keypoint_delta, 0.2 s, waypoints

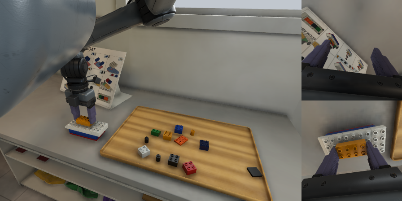R -252 378 543, 0 100 0, 95 0 -31, 62. L -392 242 752, 0 100 0, -99 0 -11, 94. Base. Camera 451, 1 47 88, 100 -2 0

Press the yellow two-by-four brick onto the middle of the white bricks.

R500503500512500496488500504 L500500500 B500500500
